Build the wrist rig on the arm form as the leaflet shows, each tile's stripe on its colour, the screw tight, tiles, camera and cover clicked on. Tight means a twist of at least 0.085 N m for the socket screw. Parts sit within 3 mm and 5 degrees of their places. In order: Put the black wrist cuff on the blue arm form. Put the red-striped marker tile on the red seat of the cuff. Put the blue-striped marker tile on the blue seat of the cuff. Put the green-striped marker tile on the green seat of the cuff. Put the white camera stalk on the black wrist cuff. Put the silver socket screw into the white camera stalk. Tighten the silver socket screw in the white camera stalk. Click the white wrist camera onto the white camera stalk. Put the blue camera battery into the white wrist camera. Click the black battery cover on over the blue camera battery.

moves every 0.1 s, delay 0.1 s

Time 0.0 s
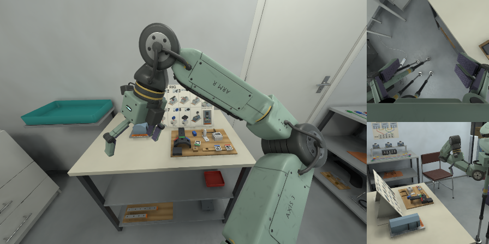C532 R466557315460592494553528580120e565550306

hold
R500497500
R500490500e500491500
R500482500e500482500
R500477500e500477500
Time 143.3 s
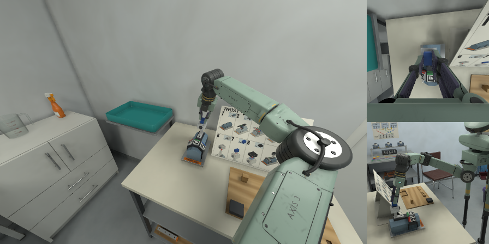C532 R529585400499593536590517460019e570551300

R499501500495500497500
R498502502492499495500
R497504503490499494500
R498504503490500495500
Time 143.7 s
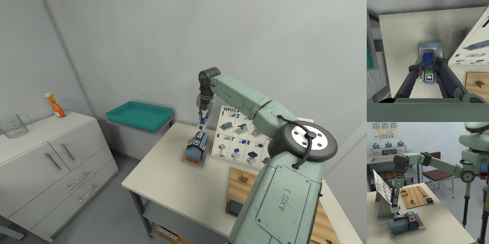C532 R529586401503596527591508459019e566549304

R499504502493500496500
R499505501496500497500
R499505501
R499504501
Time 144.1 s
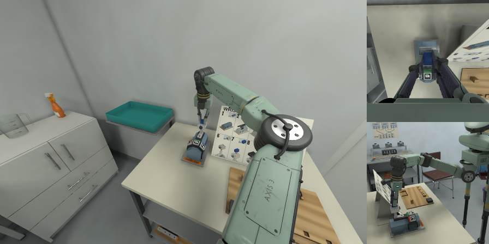C532 R528588401509598518591500459019e559548310

hold
R500501500
hold
hold
R500499500499500500510
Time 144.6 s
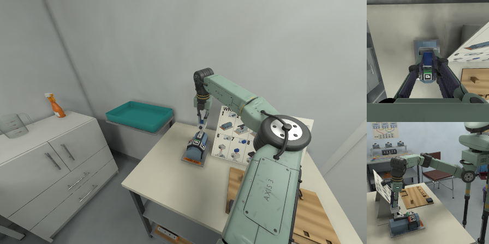C532 R528589402509598518591500459019e559549310

hold
R500499500500500500500
hold
hold
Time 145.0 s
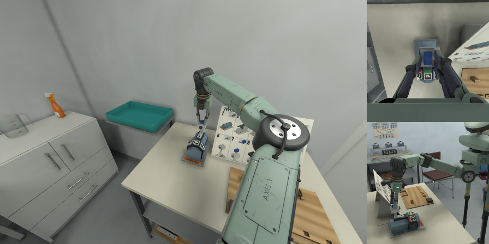C532 R528589402508598517591499459029e559549311

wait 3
R500495500
R500489499
R502484492500499500500
R505483484501497500500
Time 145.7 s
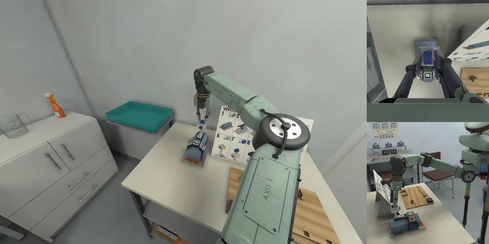C532 R528586401508598517591499459029e558548310

R509488470502492500500
R512496457503486499500
R515503448504480496500e544505451
R516508444504475494526
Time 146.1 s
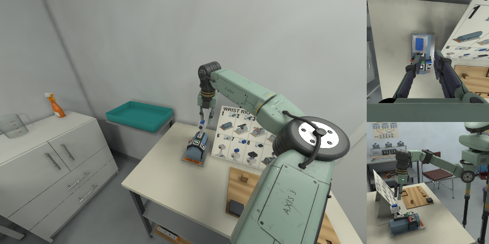C532 R532581389507597522596500470029e569545299

R516511443503473492500
R516513444501473491500
R515514444499473490500
R516516443497473489500
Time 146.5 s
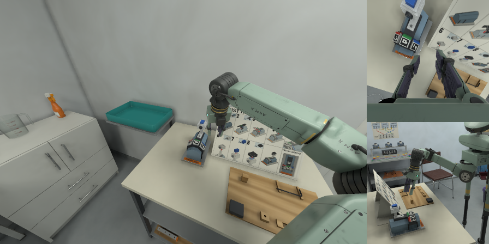C532 R538586365509595531599488508041e585550275

R516516444494474490500
R516518444491474491500
R515520444489473495500
R515521445488472498500e507523453
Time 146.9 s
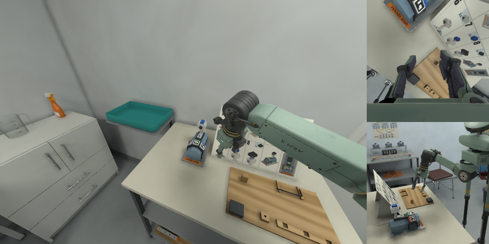C532 R545593339512595529585475547055e592557253

R514526446487472502500e504523450
R512531450487472507500e501529455
R510535461489476509500e498524460
R508539470492481509500e497526466
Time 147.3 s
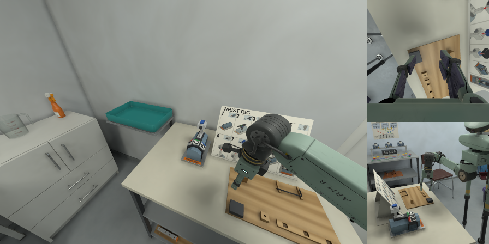C532 R551604316500599515558488581055e594569232

R504535481495488507500e498526480
R502529490497493504500
R501521496
R501513499
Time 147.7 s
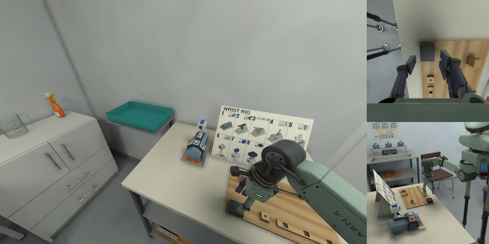C532 R553618307487599506540500592055e593579222

R500505500
hold
hold
hold
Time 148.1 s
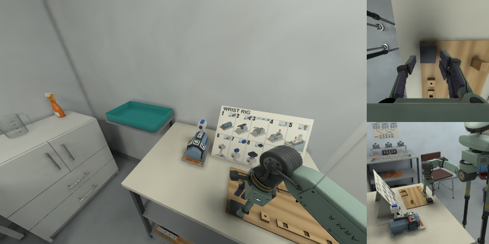C532 R553622307487599506540500592055e593581221

hold
R499508501
R498515501500501501500
R498517501
R499516501
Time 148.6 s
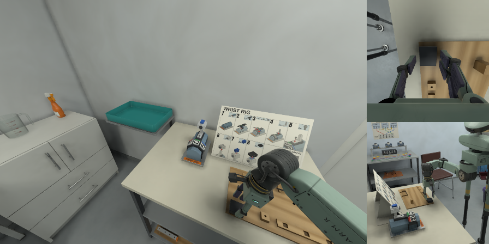C532 R553626307486599506541500591055e593583221

R499512500
R500508499
R501504500
hold
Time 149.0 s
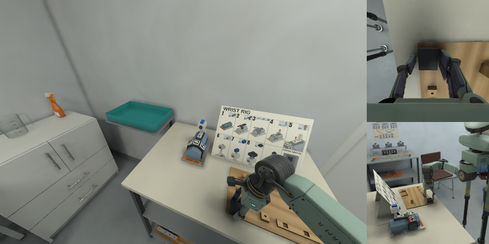C532 R553631307486599506541500591055e593586221

hold
R500500500500500500460
R500500500500500500460
R500500500500500500460
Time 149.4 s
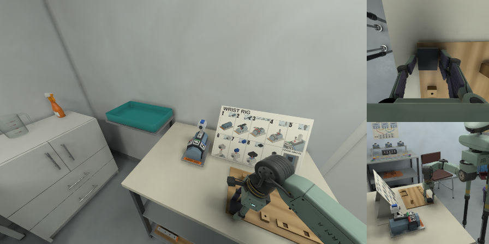C532 R553631307486599506541500591052e593586221

R500500500500500500460
R500500500500500500490
R500500500500500500490
R500500500500500500490
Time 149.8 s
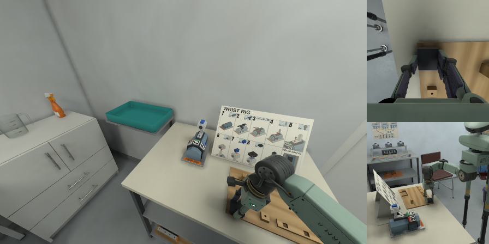C532 R553631307486599506541500591043e593586221

hold
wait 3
R500496500
R500490500
R499481504500501499500
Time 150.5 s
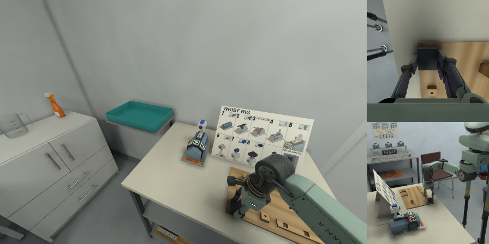C532 R553630307486599506541500591043e593585221

R497473510501503498500
R494468522504509495500
R491467533506516493500
R488467541509523492500
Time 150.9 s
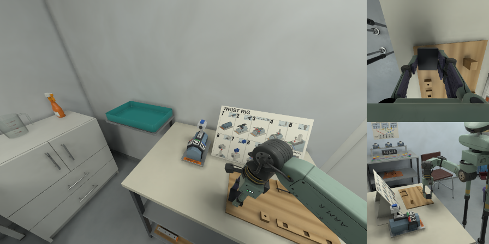C532 R551618314493599510550495587043e594577226

R487469545511527493500
R486471546512528496500
R486472548511527500500
R485472549510527504500
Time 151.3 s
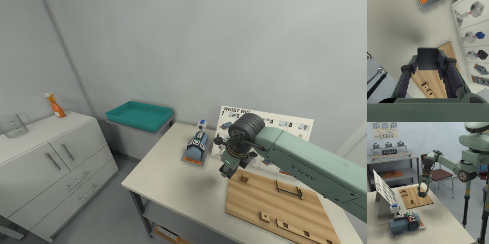C532 R545604334508597525578478558043e594560244

R485474548508527507500
R485475549506527510500e487484542
R485475549504526512500e488500549
R485477549502526512500e486503549
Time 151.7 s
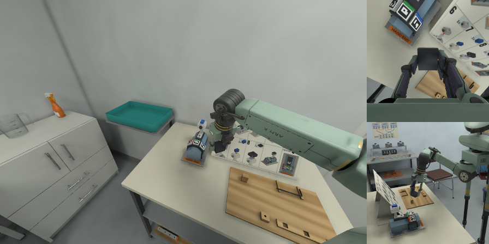C532 R539592355508595530597485520043e588549264

R485478550500527512500e480495547
R485479549499526511500
R484480549499526511500
R486485546499522508500e472503545
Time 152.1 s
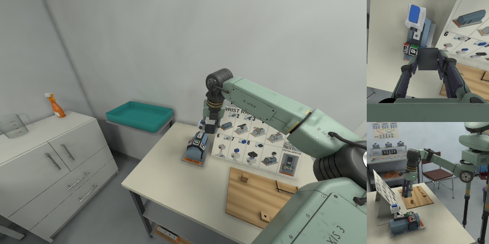C532 R532583377502596526598503480043e579548285

R488492539499515505500e475509539
R491501532499510503500e479506529
R494507523500505501500
R497509512501502500500
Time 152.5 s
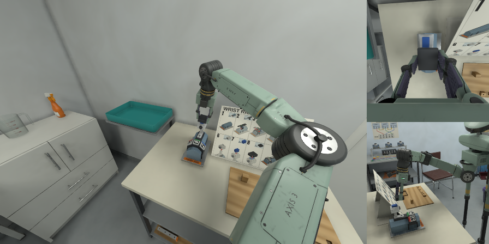C532 R527580393500597524591510460043e568549302

R500509503
R501506500
R501502500
hold
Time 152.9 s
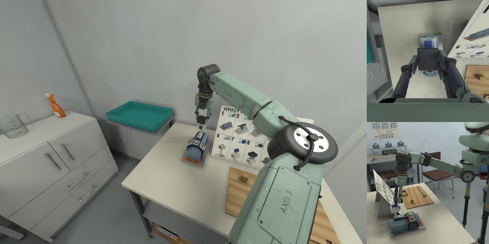C532 R526583395501597525591510459043e567550304

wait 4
R501501503
R503502507
R505504511
R505506513500499500500
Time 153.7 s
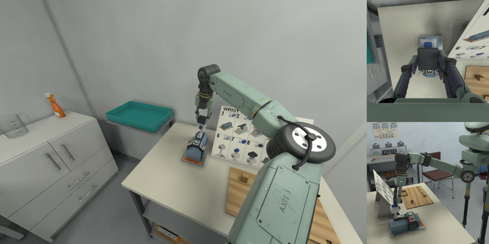C532 R527583396501597524591510459043e566550305

R504508510
R502509505
R500508501
R500506500
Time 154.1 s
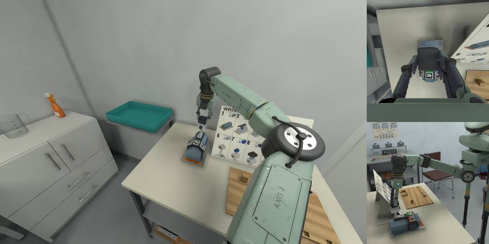C532 R529587401500597524591510460043e565552307

R500503501
R500501502
hold
R499501501
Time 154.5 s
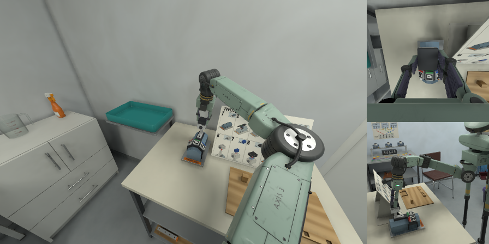C532 R528588401500597524591510460043e565553307

R499501501498500499500
R499502501495499498500
R499502501494499497500
R500502501495500497500
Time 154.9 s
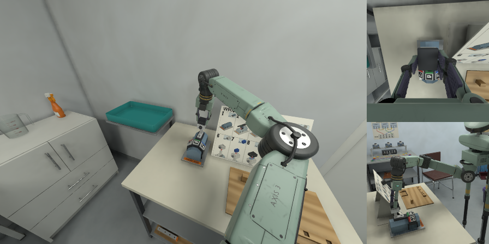C532 R528589401501598521591507460043e563553309

R500502500496500498500
R500502500497500498500
hold
hold
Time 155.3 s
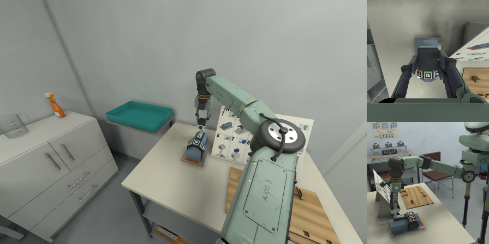C532 R528590402505599514592501460043e559552312

hold
R500502500
R500504500
R500507500
R500510500
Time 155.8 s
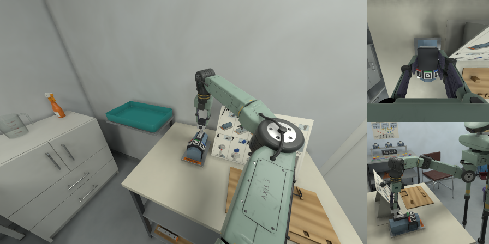C532 R528590402505599514592501460043e559552312

R501512500
R501513499
hold
hold
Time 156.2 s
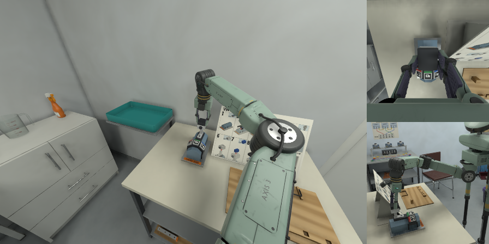C532 R528591402505599515592501460043e559553313

R501511500
R501509500
R501505499
R501501499
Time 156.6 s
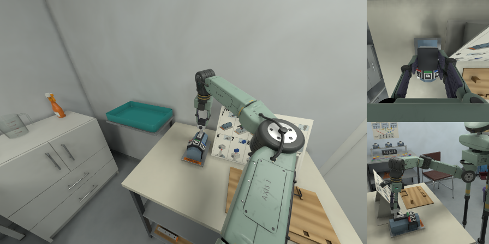C532 R528590402505599515592501460043e559553313

R501498499
R500497499
hold
R500498500
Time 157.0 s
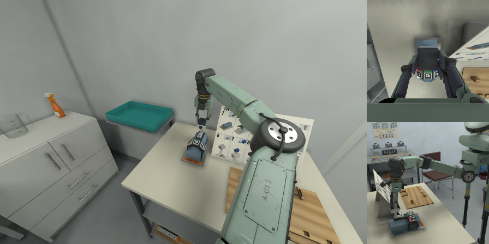C532 R528590401505599515592501460043e559552312

hold
hold
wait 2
R500500499
hold
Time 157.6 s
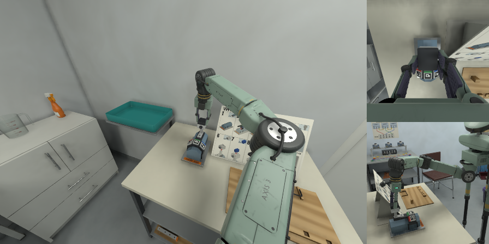C532 R528590402505599514592501460043e559552312

R500500500499500500510
R500500500
hold
hold
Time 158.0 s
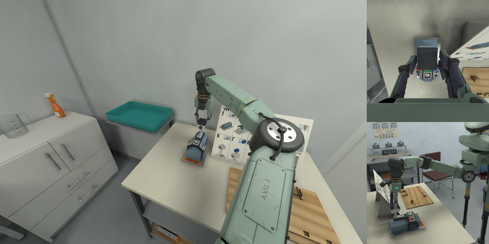C532 R528590402505599514592501460051e559552312

hold
hold
R500495500
R500488499501500500500
R499478496503500500500
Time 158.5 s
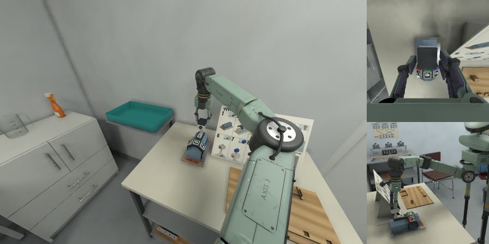C532 R528588401505599514592501460053e558552312

R499470490505500500500
R498464481509500500500
R497465475512500500500
R497470476511500500500
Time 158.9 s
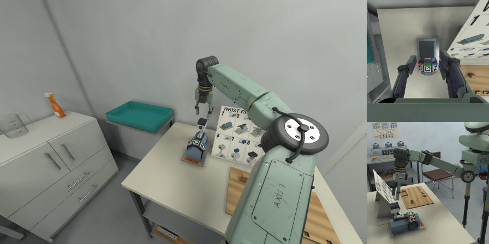C532 R527575395505597525592505460053e562546306

R497477480509500500527e517498480
R498485487e510504491
R500491493501500501500
R499496497
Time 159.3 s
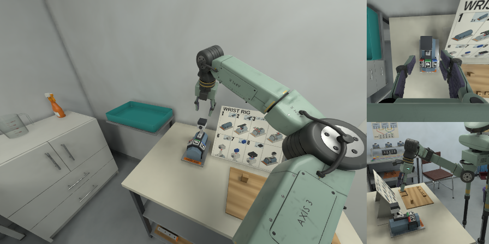C532 R526565388506593536592509461061e569543297

hold
hold
hold
hold
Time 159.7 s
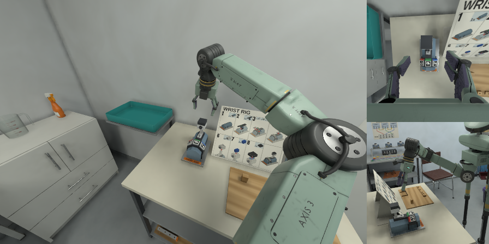C532 R526565387505593536592510461080e569543296

hold
hold
hold
hold
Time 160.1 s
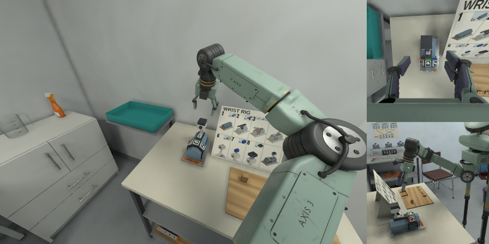C532 R526565387505593535592510461080e569543296

hold
hold
hold
hold
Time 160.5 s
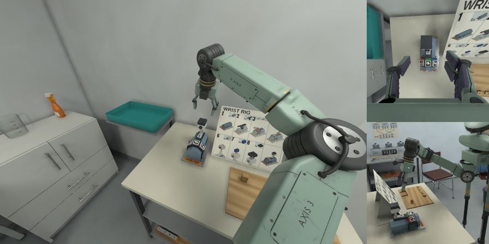C532 R526565387505593535592510461080e569543296

done
